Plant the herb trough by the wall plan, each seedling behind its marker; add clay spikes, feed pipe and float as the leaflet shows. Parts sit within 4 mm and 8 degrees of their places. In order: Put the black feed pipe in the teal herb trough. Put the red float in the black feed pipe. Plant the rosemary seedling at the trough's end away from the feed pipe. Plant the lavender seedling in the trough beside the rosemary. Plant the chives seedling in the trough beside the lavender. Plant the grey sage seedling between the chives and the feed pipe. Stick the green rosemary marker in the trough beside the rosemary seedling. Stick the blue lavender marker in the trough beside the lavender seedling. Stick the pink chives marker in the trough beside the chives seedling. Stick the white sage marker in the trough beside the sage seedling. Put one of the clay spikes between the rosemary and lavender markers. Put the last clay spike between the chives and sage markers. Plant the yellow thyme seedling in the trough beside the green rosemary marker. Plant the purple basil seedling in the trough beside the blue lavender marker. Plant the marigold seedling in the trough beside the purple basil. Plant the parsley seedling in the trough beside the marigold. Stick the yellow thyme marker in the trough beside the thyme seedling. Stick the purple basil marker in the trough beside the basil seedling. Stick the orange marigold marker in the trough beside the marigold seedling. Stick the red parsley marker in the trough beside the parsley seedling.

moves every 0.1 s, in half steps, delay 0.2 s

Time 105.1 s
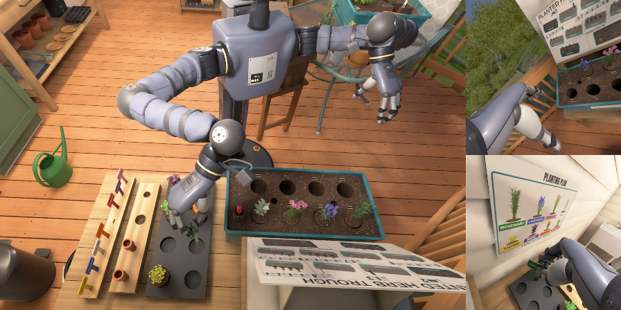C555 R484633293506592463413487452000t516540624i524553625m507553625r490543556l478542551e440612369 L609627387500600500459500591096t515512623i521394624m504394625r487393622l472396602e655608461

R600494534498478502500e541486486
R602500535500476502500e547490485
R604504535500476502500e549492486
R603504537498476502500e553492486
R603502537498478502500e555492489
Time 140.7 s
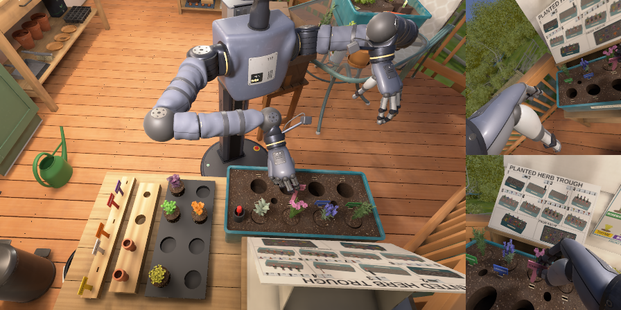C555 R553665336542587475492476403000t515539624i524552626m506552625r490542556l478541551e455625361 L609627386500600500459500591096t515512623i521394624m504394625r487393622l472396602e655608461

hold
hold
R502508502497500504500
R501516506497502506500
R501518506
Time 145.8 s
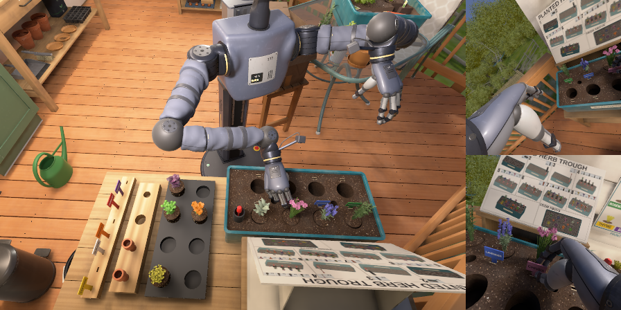C555 R552683334539587468489470405014t515532624i524561626m506561625r490541563l479540558e458634360 L609627386500600500459500591096t515512623i521394624m504394625r487393622l472396602e655608461

R483424503500502500500e477458506
R482416497502506500500r500499501e483452507 Le500500500
R471426493502510500500e478464509
R453444490502514500500e464472512
R431470487502520498500e452486519
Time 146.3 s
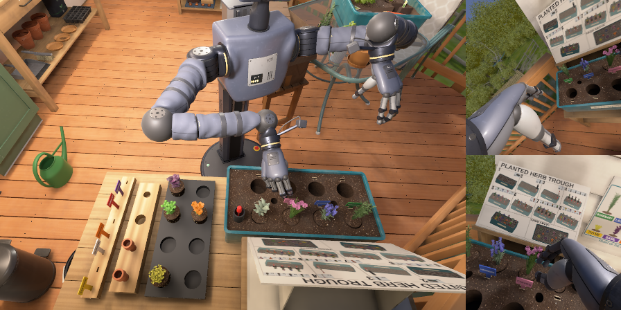C555 R547664334538587468486471405014t515532624i524561626m506561625r490540566l479539559e453626362 L609627386500600500459500591096t515512623i521394624m504394625r487393622l472396602e654609461

R414488482502526498500e448498522
R402508478504530499500e437506526
R396518477505532497500
R394524479504534499500
R396522477504534499500
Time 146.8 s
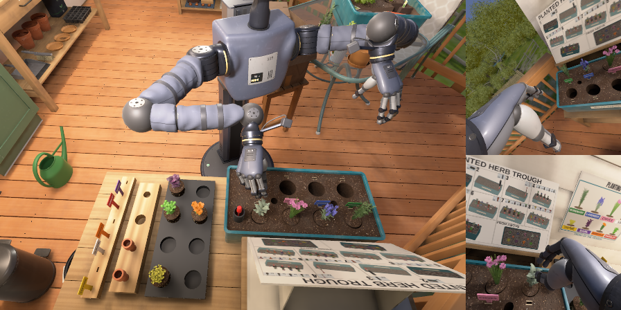C555 R525660329531587462465474410014t515532624i524561626m506561625r490540566l479540559e440623367 L609627387500600500459500591096t515512623i521394624m504394625r487393622l472396602e655608461

R397522475504534499500
R396522477504534499500e449506538
R394522479504534499500
R394520477504534499500
R394522477504534499500
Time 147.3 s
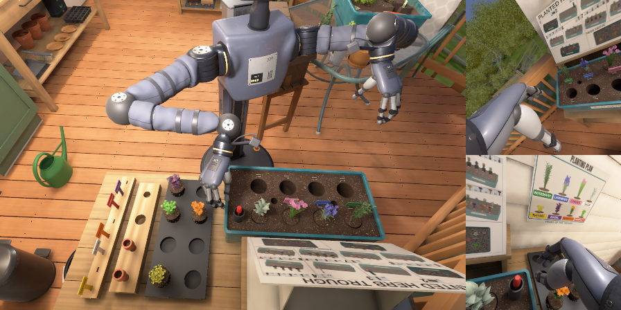C555 R496666323520588458438478425014t515532624i524561626m506561625r490540566l479540559e424627377 L609627386500600500459500591096t515512623i521394624m504394625r487393622l472396602e655608461

R394522477504534499500
R394522477504534499500
R396522477504534499500
R396520477504532499500e477500531
R396522477505532497500e482500525
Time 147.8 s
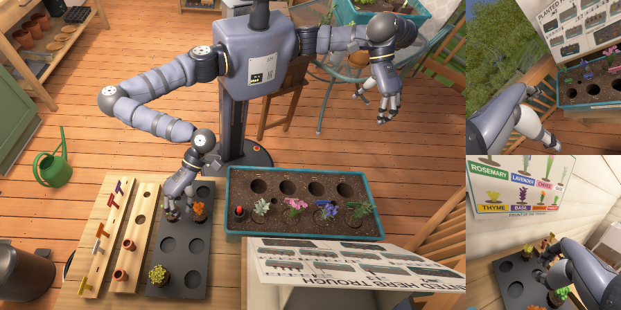C555 R466672316508590457417482448014t515532624i524561626m506561625r490540566l479540559e413630388 L609627387500600500459500591096t515512623i521394624m504394625r487393622l472396602e654608461

R395522475505534497500e487502520
R395522475504534499500e490504513
R397520475504534499500e494502509
R394522477504534499500e497502504
R394522477502534498500e500500498
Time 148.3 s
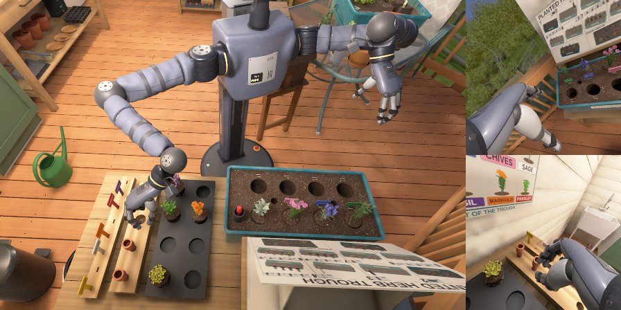C555 R437678310497592460404487475014t515532624i524561626m506561625r490540566l479540559e408631394 L609627387500600500459500591096t515512623i521394624m504394625r487393622l472396602e655608461

R396520477502532498500
R404518478502526500500
R412518480502520500500
R430518483502512500500
R447518487500506500500
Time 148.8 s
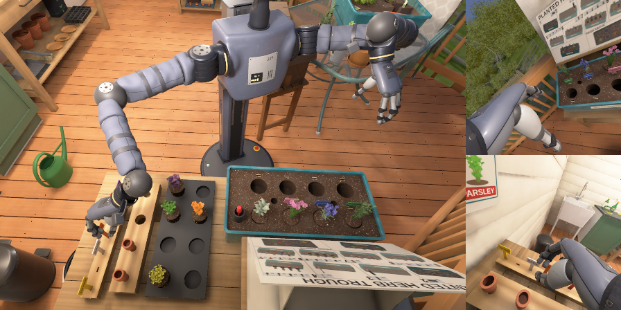C555 R408684304488593465401489503014t515532624i524561626m506561625r490540566l479540559e409631394 L609627387500600500459500591096t515512623i521394624m504394625r487393622l472396602e655608461

R469518493
R487516496
R498510498
hold
hold
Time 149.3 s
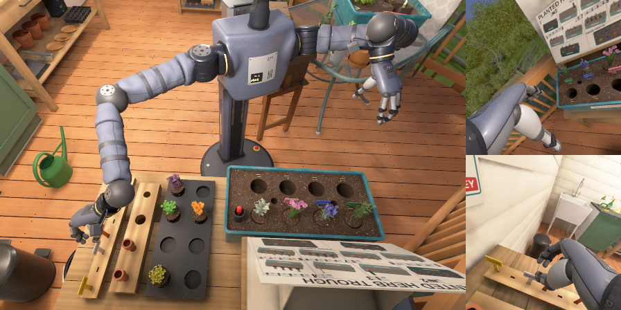C555 R398689301487593466401489507014t515532624i524561626m506561625r490540566l479540559e410632392 L609627387500600500459500591096t515512623i521394624m504394625r487393622l472396602e655608461

R498500502500502500500
hold
hold
hold
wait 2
R502498500
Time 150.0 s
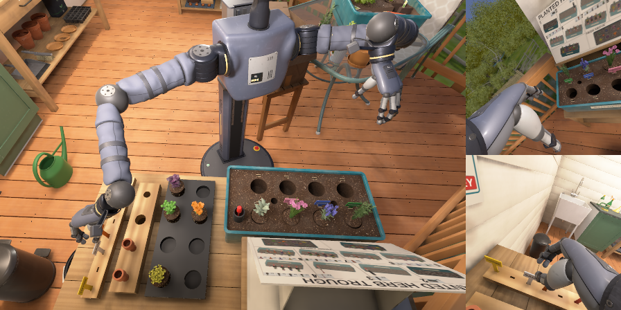C555 R398690301487593466401489508014t515532624i524561626m506561625r490540566l479540559e410632392 L609627387500600500459500591096t515512623i521394624m504394625r487393622l472396602e655608461

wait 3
R500508500
R502516498
R502528498502498500500
R502538498
R500538500
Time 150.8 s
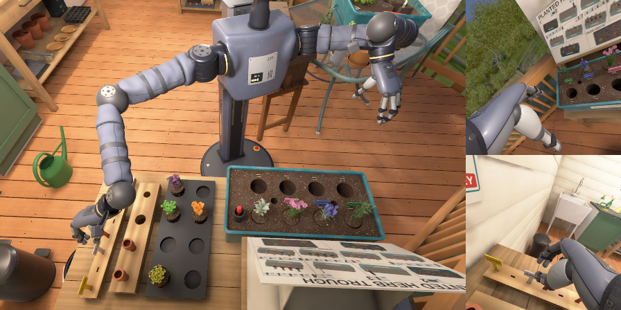C555 R398691301487593466401489508014t515532624i524561626m506561625r490540566l479540559e410633392 L609627387500600500459500591096t515512623i521394624m504394625r487393622l472396602e655608461

R498532500
R498524502
R500514502
R500506500
hold
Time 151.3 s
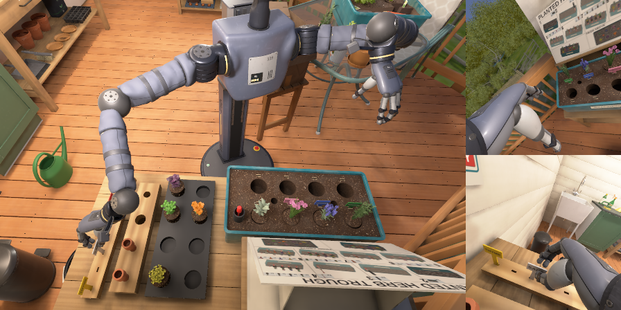C555 R398700301487593467401489507014t515532624i524561626m506561625r490540566l479540559e412634390 L609627386500600500459500591096t515512623i521394624m504394625r487393622l472396602e655608461

hold
hold
Rt500505500i500494500m500495500
hold
Rt500505500i500493500m500495500
Rt500505500i500493500m500495500
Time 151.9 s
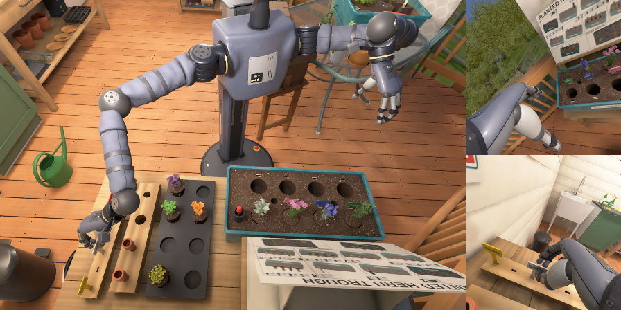C555 R398701301487593467401489507010t515534624i524559626m506559625r490540566l479540559e412635389 L609627387500600500459500591096t515512623i521394624m504394625r487393622l472396602e655608461

Rt500504500m500495500
Rt500504500m500495500
Rt500504499i499496499m500499499
Rt501509497i498495498m500498498r500501498l500500498
Rt501514494i498493497m499496496r500500497
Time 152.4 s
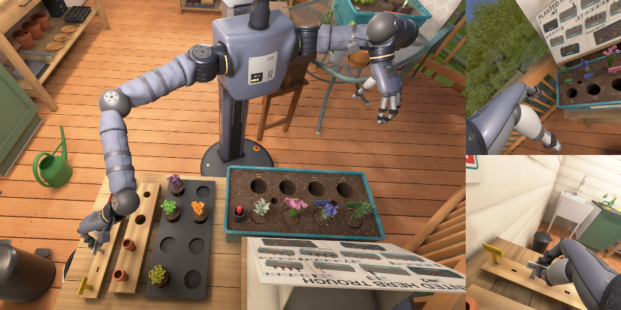C555 R398701301487593467401489507000t515538625i525552626m506553626r490540566l479540559e412635390 L609627387500600500459500591096t515512623i521394624m504394625r487393622l472396602e655608461

Rm499494497l501500497
Rt502513495i498492497m499493497r500500497
Rr500500497l501501498
Rr500500497l500500498
hold
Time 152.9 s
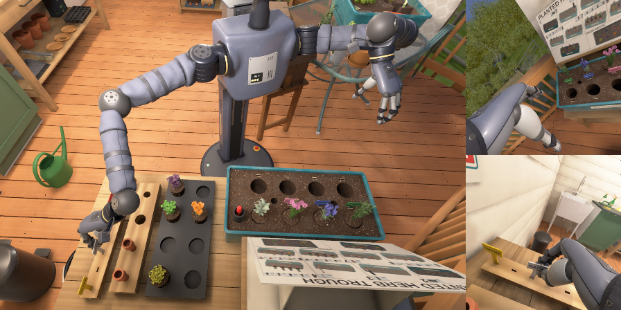C555 R398701301487593467401489507000t515540624i524551626m506553625r490540562l479540556e412635390 L609627387500600500459500591096t515512623i521394624m504394625r487393622l472396602e655608461

Rr500500497l500500498
R500494500
R500482500
R500466502r499501498l500501498
R500450502
R506438503500496500500
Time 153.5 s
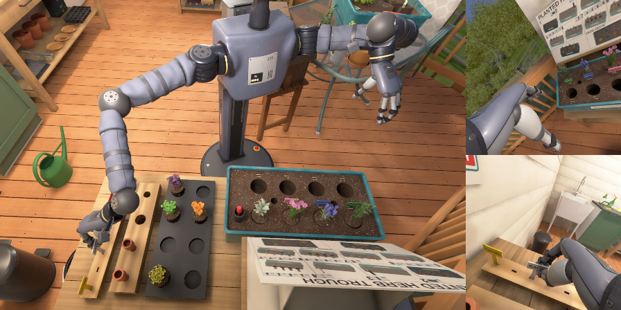C555 R398699300487593467401489507000t515539624i524551626m506553625r491540558l479540553e412634390 L609627386500600500459500591096t515512623i521394624m504394625r487393622l472396602e655608461

R515430505500492500500r500502499l500501499
R529430509500488502500
R544434513500480502500
R562442518498474502500
R575448522498468502500
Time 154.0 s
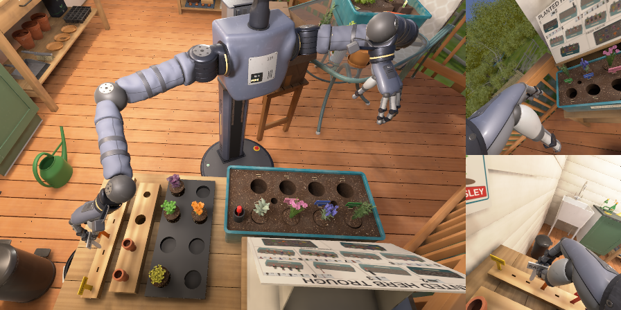C555 R401683302488593466401488502000t515539624i524551626m506553625r490542556l478542551e408632394 L609627387500600500459500591096t515512623i521394624m504394625r487393622l472396602e655608461

R587458526498466502500
R593466527498464502500
R599472528498464502500
R599478528498464502500
R601482529498464502500
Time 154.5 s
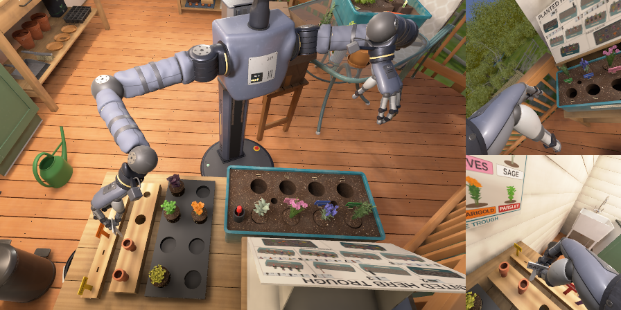C555 R423669308497592462405486473000t515539624i524551626m506553625r490542556l478542551e404630401 L609627387500600500459500591096t515512623i521394624m504394625r487393622l472396602e655608461

R601484529500464502500
R601484529500462502500
R599484526498464502500
R601484529498464502500
R601484529498464500500e514490476 Le498500500
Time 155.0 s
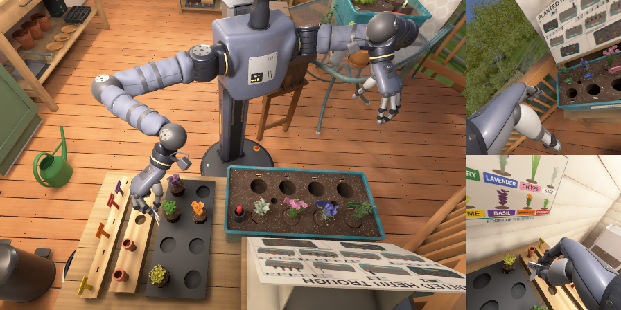C555 R451664316508592461420483443000t515539624i524551626m506553625r490542556l478542551e405630400 L609627387500600500459500591096t515512623i521394624m504394625r487393622l472396602e655608461

R601484529498464500500
R603480527498462502500
R601484529499462504500
R601484529498462502500
R601484527498464502500
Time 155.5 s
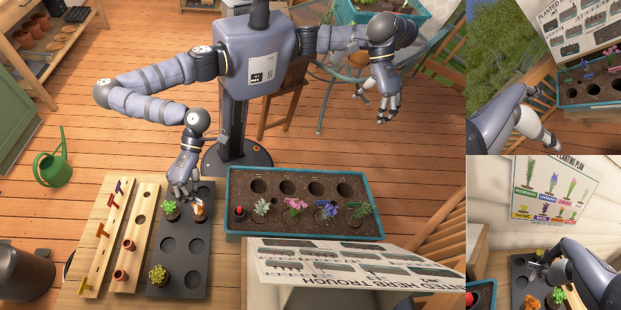C555 R479659323519591463444480420000t515539624i524551626m506553625r490542556l478542551e409628393 L609627387500600500459500591096t515512623i521394624m504394625r487393622l472396602e655608461

R601486527498464502500e537486457
R601488527498464502500e541482458
R597494528498466502500e541484460
R589506525500470500500
R576516520500478500500
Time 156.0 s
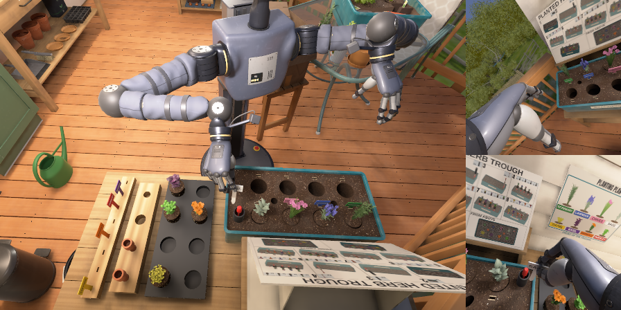C555 R507655331529591470475477406000t515539624i524551626m506553625r490542556l478542551e419624381 L609627387500600500459500591096t515512623i521394624m504394625r487393622l472396602e655608461

R556526515498486500500
R537536510
R521536507500496500500
R508528503
R500518502
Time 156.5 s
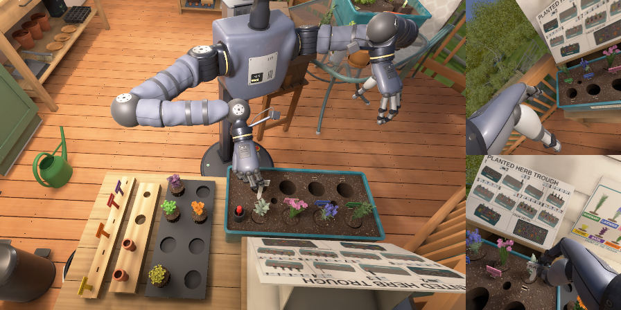C555 R525660336533591475493476403000t515539624i524551626m506553625r490542556l478542551e430625372 L609627386500600500459500591096t515512623i521394624m504394625r487393622l472396602e655608461

hold
R500500500
hold
hold
hold
hold
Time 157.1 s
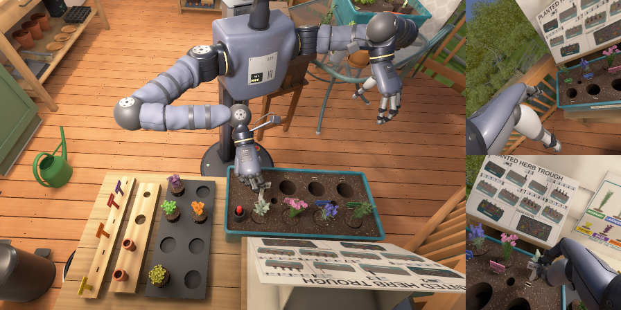C555 R527665337533591475494476403000t515539624i524551626m506553625r490542556l478542551e431627372 L609627387500600500459500591096t515512623i521394624m504394625r487393622l472396602e655608461

R500508502502502498500
R501516504505502497500
R501518504
R500516502
R498514500
R498510498e502498500
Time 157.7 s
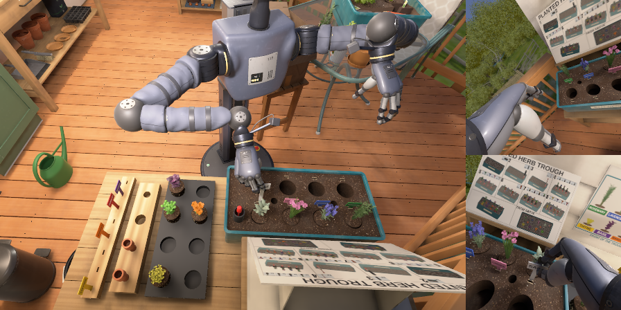C555 R527668337534591477493478403000t515539624i524551626m506553625r490542556l478542551e431628372 L609627387500600500459500591096t515512623i521394624m504394625r487393622l472396602e655608461

R501506496
R500506498
R500508498
R500506498
R500504500
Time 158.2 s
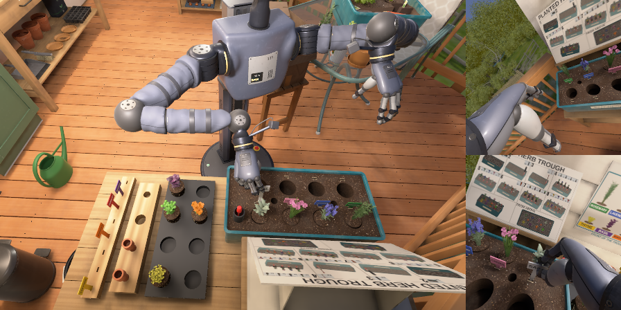C555 R527671337534591477493478403000t515539624i524551626m506553625r490542556l478542551e431628372 L609627387500600500459500591096t515512623i521394624m504394625r487393622l472396602e655608461

hold
hold
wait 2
R500506498
R500514498
R499524494498500500500
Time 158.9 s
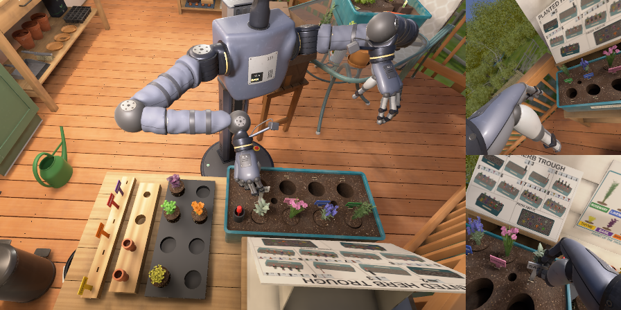C555 R527672337534591477493478403000t515539624i524551626m506553625r490542556l478542551e431629372 L609627387500600500459500591096t515512623i521394624m504394625r487393622l472396602e655608461

R499528492494502499500
R499534492492504501500i497491497
R501536494492504501500
R501534496494502501500
R498528498496502501500e509506495
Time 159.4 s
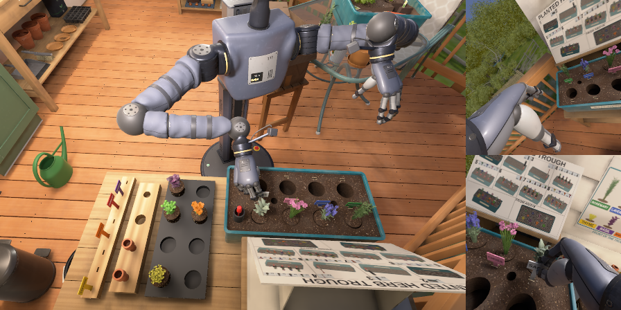C555 R527678335534590473491474404000t515539624i525552626m506553625r490542556l478542551e432632371 L609627387500600500459500591096t515512623i521394624m504394625r487393622l472396602e655608461

R498520498e507506497
R500512498498500500500e504506499
Rt502515495m500496498
hold
hold
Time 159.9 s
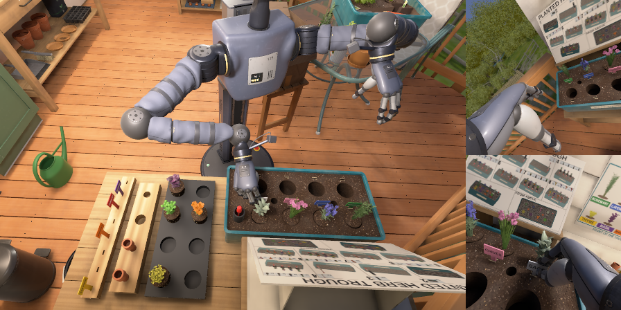C555 R527685334533589469490471405000t515539624i524551626m506552625r490542556l478542551e434635370 L609627387500600500459500591096t515512623i521394624m504394625r487393622l472396602e655608461

Rt501511497i498493498m500497499
Rt500504499i499498499m500499499
Rt500499500i500501500m500501500
Rt500498500i500502501m500502500
Rt500497499i500504500m500504500
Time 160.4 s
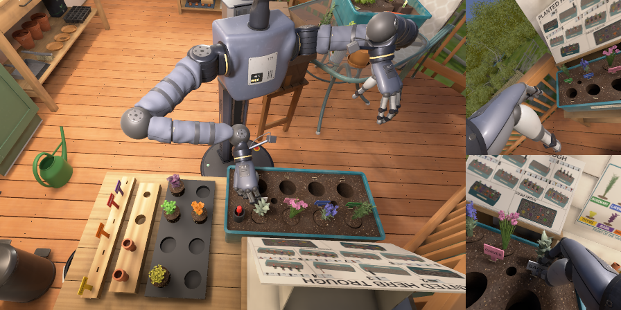C555 R527684334533589469490471405000t515538625i524552626m506552625r490542556l478542551e434635370 L609627387500600500459500591096t515512623i521394624m504394625r487393622l472396602e655608461

R502502500t500497499i500505500m500505500
R500500500t500494499i500513500m500507500r500500503l501498502
Rt500498500i500508499r500499504l501497503
Ri500504499r500498507l501498506
Rr500500504l500499505
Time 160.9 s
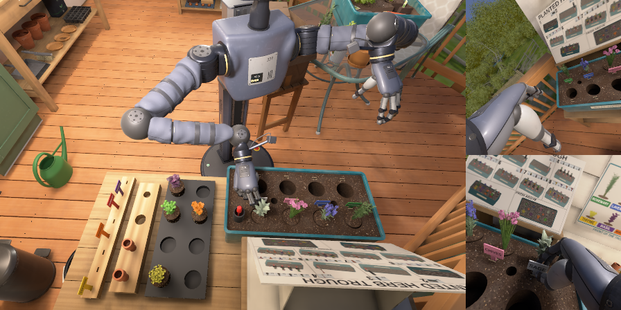C555 R527685334533589469490471405013t515532624i524560626m506559625r490542558l479541552e434635370 L609627387500600500459500591096t515512623i521394624m504394625r487393622l472396602e655608461

R500498500r500500504
R496490501r500500502l500500502
R491478505r500500502l500500502
R485464506r500500502
R479454505r500499501
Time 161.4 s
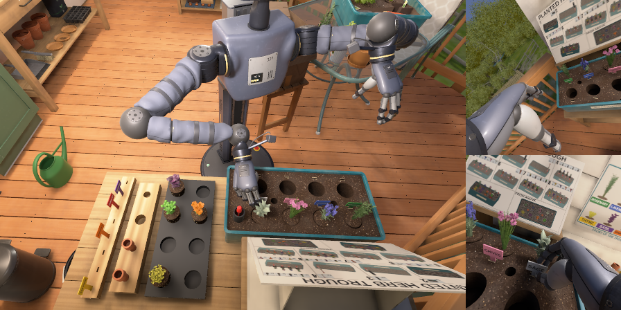C555 R526683334533589469490471405014t515533624i524562625m506561625r490541564l479539558e433635370 L609627386500600500459500591096t515512623i521394624m504394625r487393622l472396602e655608461

R473458504r500499501
R463470502502500502500
R441488501503500505500
R421502499503500507500
R407510499505500509500
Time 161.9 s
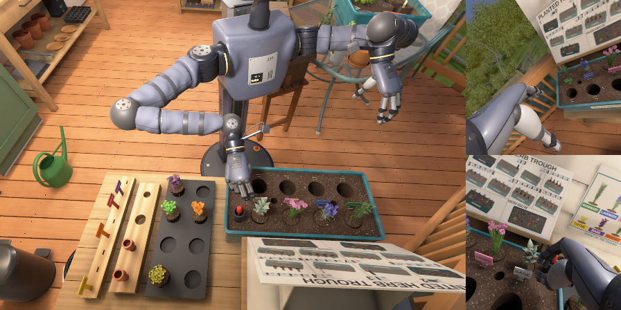C555 R518674335532590470490471405014t515533624i524562625m506561625r490540566l478539559e426631375 L609627387500600500459500591096t515512623i521394624m504394625r487393622l472396602e655608461

R399514496506502513500
R398516492506502513500
R401516486506500513500
R402516478506500513500
R403518474506500513500
